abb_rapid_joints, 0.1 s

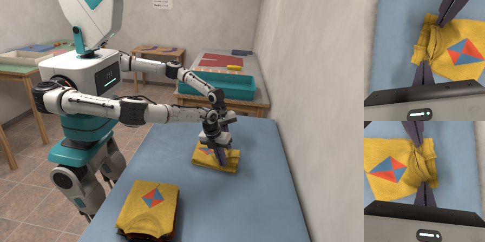R joints 90 6 -110 52 93 -56 -19, 663 -29 35, 33 13 -94, 88 -39 26, 3. L joints 84 17 -97 55 83 -60 -27, 680 109 34, 33 -13 -94, -88 -39 -26, 2. Torso joints 358. Base. Camera 639 -863 691, -17 86 -49, 98 21 3
T_ROB_R: MoveAbsJ [89.9,5.5,-110.2,52.3,92.7,-55.6,-18.8], vmax, fine, tool0;
T_ROB_R: g_MoveTo 2.9;
T_ROB_L: MoveAbsJ [84.0,16.6,-96.6,54.6,83.5,-60.1,-27.4], vmax, fine, tool0;
T_ROB_L: g_MoveTo 2.2;
Set_torso [357.9];
Set_base [0.0,0.0,0.0];

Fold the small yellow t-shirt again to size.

T_ROB_R: MoveAbsJ [92.1,7.3,-110.5,57.9,91.6,-56.5,-15.6], vmax, fine, tool0;
T_ROB_R: g_MoveTo 0.2;
T_ROB_L: MoveAbsJ [85.5,19.1,-96.8,60.1,82.6,-61.3,-25.3], vmax, fine, tool0;
T_ROB_L: g_MoveTo 0.1;
